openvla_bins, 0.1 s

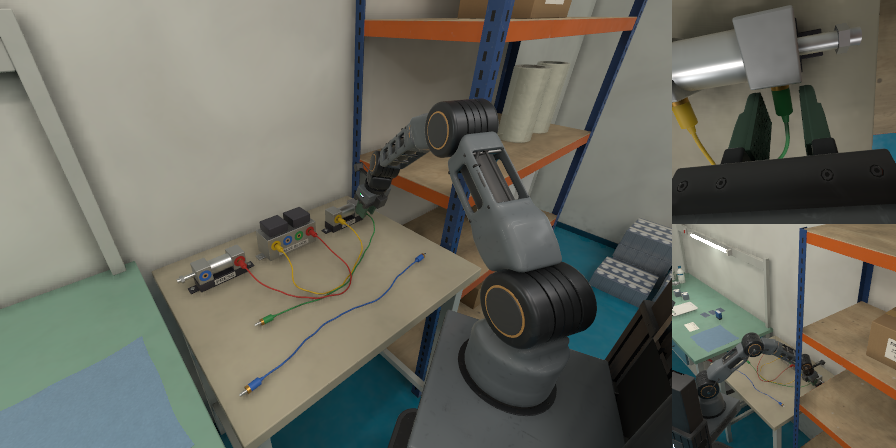R 93 -45 1063, -23 64 73, 77 -34 54, 28. Base. Camera 1383, -1 -85 -53

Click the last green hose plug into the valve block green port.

126 125 118 128 119 122 77 128 128 128
